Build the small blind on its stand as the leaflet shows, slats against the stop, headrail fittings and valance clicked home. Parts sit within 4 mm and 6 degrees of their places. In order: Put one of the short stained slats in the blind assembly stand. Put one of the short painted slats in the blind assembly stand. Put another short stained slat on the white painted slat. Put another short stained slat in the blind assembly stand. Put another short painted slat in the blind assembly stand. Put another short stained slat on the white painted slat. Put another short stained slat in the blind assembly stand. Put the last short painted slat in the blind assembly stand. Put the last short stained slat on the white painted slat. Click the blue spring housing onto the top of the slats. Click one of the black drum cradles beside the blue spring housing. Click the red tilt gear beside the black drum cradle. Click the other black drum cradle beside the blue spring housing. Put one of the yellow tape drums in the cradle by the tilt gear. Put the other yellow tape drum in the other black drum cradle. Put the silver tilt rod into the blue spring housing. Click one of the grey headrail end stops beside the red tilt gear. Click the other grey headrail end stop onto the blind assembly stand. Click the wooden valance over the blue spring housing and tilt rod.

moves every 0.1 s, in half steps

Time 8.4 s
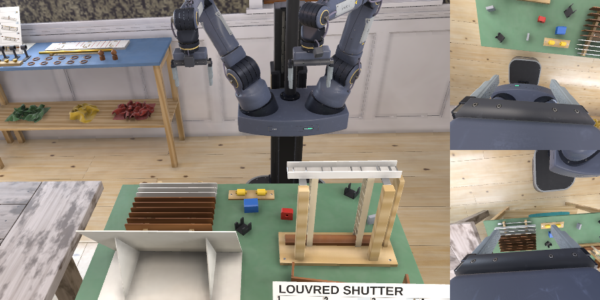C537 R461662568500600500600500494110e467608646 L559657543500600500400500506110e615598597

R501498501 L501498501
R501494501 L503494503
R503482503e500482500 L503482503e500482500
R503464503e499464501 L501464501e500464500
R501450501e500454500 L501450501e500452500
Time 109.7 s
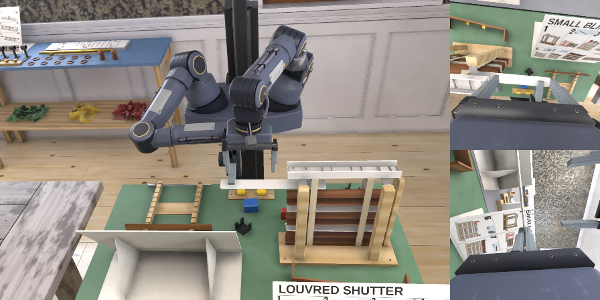C537 R494692465493513401499401487002e420689531 L505670455500600500400500507110e538612527

R591500497e587474457
R591498497e588484467
R592498498e589478471
R589498498e588470475
R585498496e586474482
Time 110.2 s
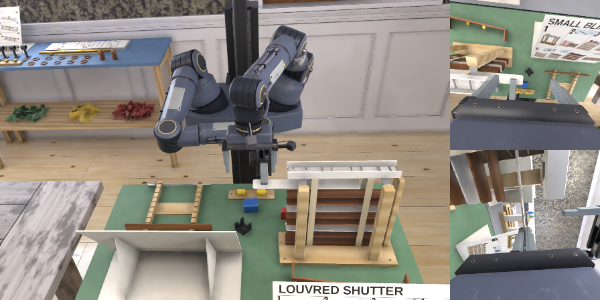C537 R517692464493513401499401487002e443682522 L506670455500600500400500507110e538613527

R587500498e587468486
R582498499e584470492
R567498500
R550504499
R534504499
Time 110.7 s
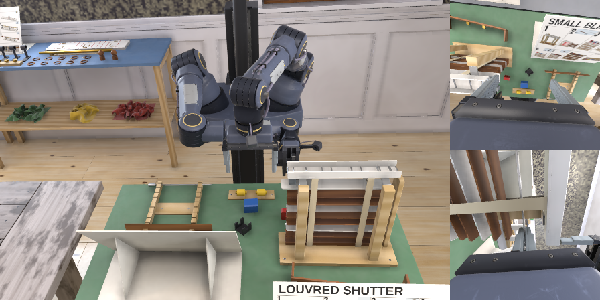C537 R536693462493513401499401487002e462677520 L506670455500600500400500507110e538613527

R525504501e530486500
R518502502e520480498
R510500502e514480498
Re507490499
R504498502
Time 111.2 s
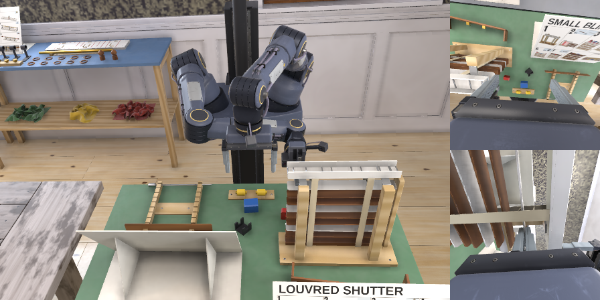C537 R539694462493513401499401487002e467674520 L505670455500600500400500507110e538613527

hold
hold
R501498501
hold
hold
hold
R503498503500500500512
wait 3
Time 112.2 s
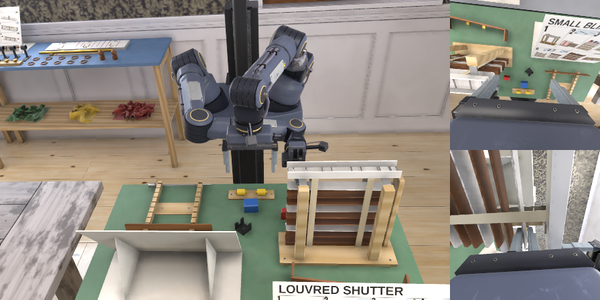C537 R540693462493514401499401486014e467673520 L506670455500600500400500507110e538613527

R499500501
hold
R498498504
R502494523
R504492547
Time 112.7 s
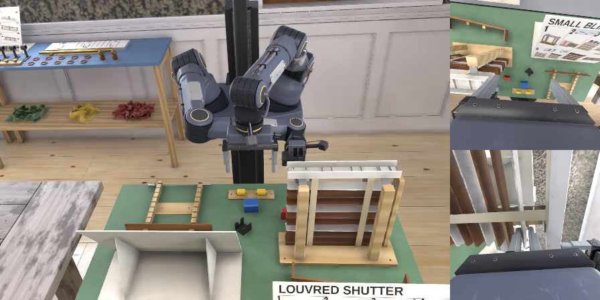C537 R540693465493514401499401486014e467673520 L506670455500600500400500507110e538613527

R486498566506500500500
R460508573513500499500
R427522560523500498500
R406532539530500497500e408522499
R392538527536502498500e392524505
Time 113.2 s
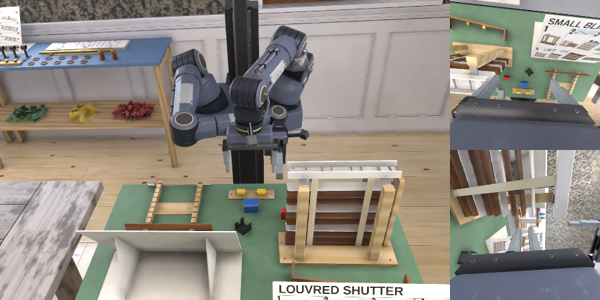C537 R525698479494531405498405469014e455676520 L506670455500600500400500507110e538613527

R390538524536502498500e386524513
R388540519536502498500
R389538514536500498500
R388536506537500499500e379508538
R387534502537500499500e383508549
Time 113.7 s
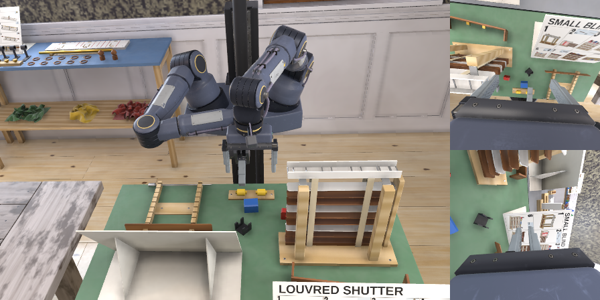C537 R496708483495560420496420440014e425680526 L505670455500600500400500507110e538613527

R390534499536502498500e391506555
R391532498536502498500e399498558
R393532497536500498500e412496560
R391532498536500498500e419492562
R388532498536500498500e429490561
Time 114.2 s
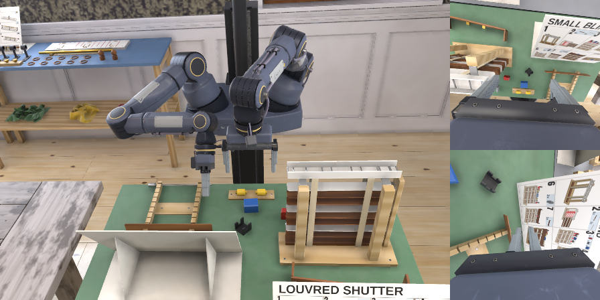C537 R467717482496582443494443418014e399679542 L505670455500600500400500507110e538613527

R394528498536500498500e442488555
R391528498536500498500e455490548
R391528498536500498500e464488540
R390530499537500499500e473486530
R392528500536500498500e482492522
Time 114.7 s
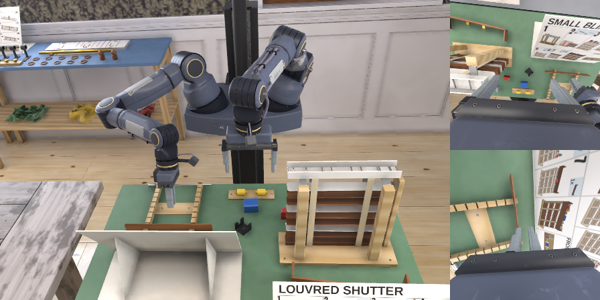C537 R438725481498596473494473404014e387676554 L505670455500600500400500507110e538613527

R394530501533500498500e486496518
R394534504531500499500e492496509
R399542507527500500500e495500507
R402548510521500500500e495508510
R421542511514500501500
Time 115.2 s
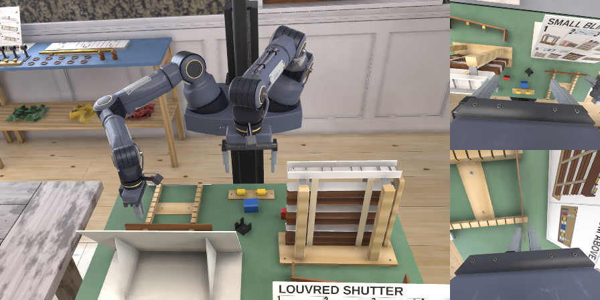C537 R412736483500600496493496400014e384676558 L505670455500600500400500507110e538613527

R447530510510500502500
R471516507
R487506504
hold
R501498501500500500500
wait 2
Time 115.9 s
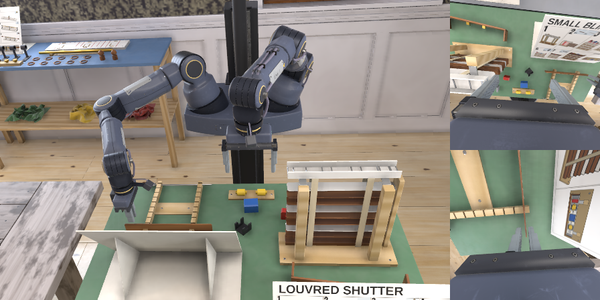C537 R406739484500600500493500400014e384677559 L505670455500600500400500507110e538613527

R503512500
R504526499
R503534500500502500500
R503534500
R501534501
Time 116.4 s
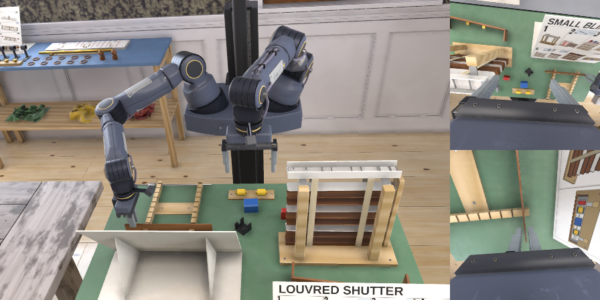C537 R406746483500600500492500400014e385680559 L505670455500600500400500507110e538613527

R501528501
R501514501
Re506510497
hold
R503498503500500500486
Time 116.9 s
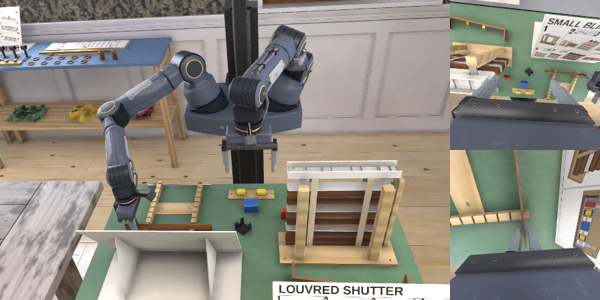C537 R406750483500600500493500400014e386683559 L505670455500600500400500507110e538612527

hold
hold
hold
hold
hold
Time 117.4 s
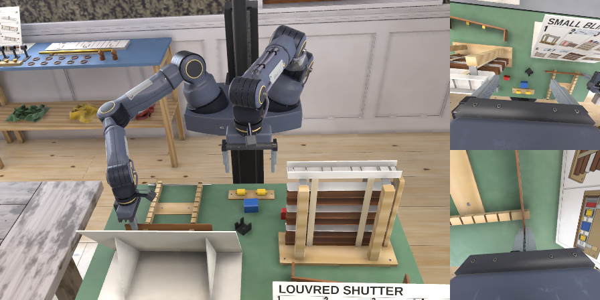C537 R406750483500600500493500400002e386683559 L505670455500600500400500507110e538612527

R506474500
R511450501499500501500
R521430497493500501500
R531422496484500501500e487476509
R536426492474500501500
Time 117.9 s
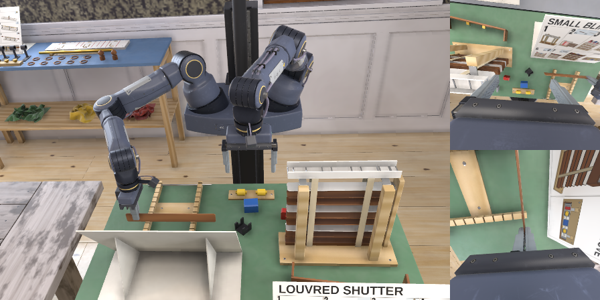C537 R411736482499600492493492401002e384677560 L505670455500600500400500507110e538613527

R537438491469500501500
R540444488464498502500
R540444488462498502500
R540444488462500502500e490504522
R540442488462500502500e492510521
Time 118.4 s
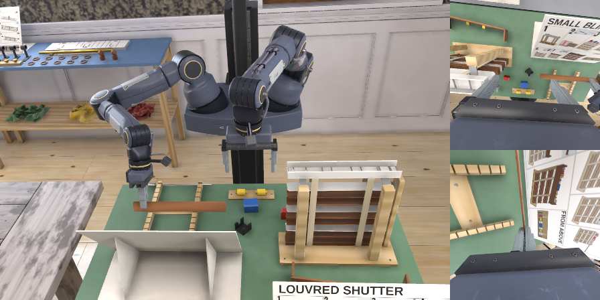C537 R421721479497592460494460408002e379675566 L505670455500600500400500507110e538613527

R540446488463500501500
R540444488463500501500
R540442488462500502500
R539446489463500504500e503516503
R543448488463500504500e507524496
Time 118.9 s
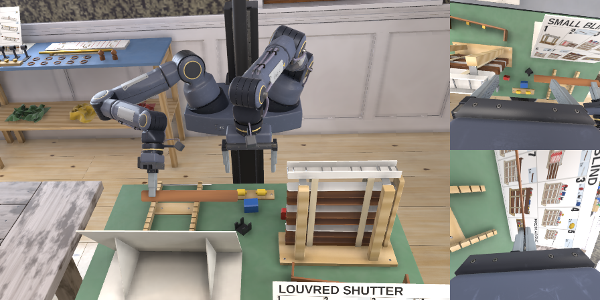C537 R430707475495574433495432427002e379677569 L505670455500600500400500507110e538613526

R546450488462500502500e510526493
R547454490462500502500e513530491
R547458490462500502500e516536488
R549462489463500504500e522542483
R553464487462500502500
